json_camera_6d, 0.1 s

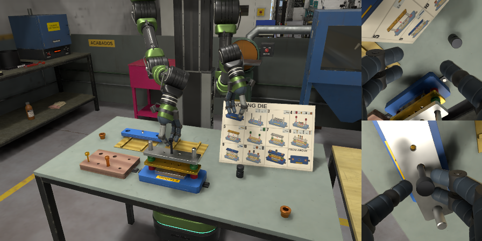R -38 75 1025, 8 88 47, 58 -42 70, 20, tips 0 -19 145, 12 18 146, -12 18 146. L 227 -34 1105, 2 91 40, 37 37 -85, 41, tips 0 29 145, 12 -28 146, -12 -29 147. Base. Camera 1540, -2 -92 -40
{"right": {"position": [-0.038, 0.075, 1.025], "rotation": [-0.814, -0.215, 0.539, 0.575, -0.425, 0.699], "gripper": 0.020, "thumb": [0.000, -0.019, 0.145], "index": [0.012, 0.018, 0.146], "middle": [-0.012, 0.018, 0.146]}, "left": {"position": [0.227, -0.034, 1.105], "rotation": [0.927, -0.172, 0.333, 0.374, 0.365, -0.853], "gripper": 0.041, "thumb": [0.000, 0.029, 0.145], "index": [0.012, -0.028, 0.146], "middle": [-0.012, -0.029, 0.147]}, "base": [0.000, 0.000, 0.000]}

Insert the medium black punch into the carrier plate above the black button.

{"right": {"position": [-0.039, 0.063, 1.021], "rotation": [-0.811, -0.215, 0.544, 0.578, -0.440, 0.687], "gripper": 0.020, "thumb": [0.000, -0.019, 0.145], "index": [0.012, 0.018, 0.146], "middle": [-0.012, 0.019, 0.146]}, "left": {"position": [0.227, -0.033, 1.105], "rotation": [0.927, -0.172, 0.333, 0.374, 0.365, -0.853], "gripper": 0.041, "thumb": [0.000, 0.029, 0.145], "index": [0.012, -0.028, 0.146], "middle": [-0.012, -0.029, 0.147]}, "base": [0.000, 0.000, 0.000]}
